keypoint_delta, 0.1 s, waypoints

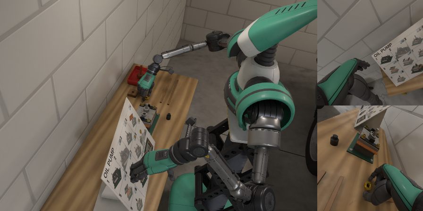R 51 1117 1304, 0 100 0, -51 0 -86, 22, tips 15 21 124, 15 73 125, 6 44 74, -10 40 66, -21 39 59. L 68 790 554, 0 100 0, 100 0 -9, 96, tips 15 12 123, 21 -106 124, 4 -106 125, -13 -107 122, -28 -104 102. Base. Camera 1132, 7 67 74, 99 -11 0

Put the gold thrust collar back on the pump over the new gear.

R500500500494501491506501510t500510500i500490500m500500500r500500500l500500500 L500500500500499501500500501 B500500500
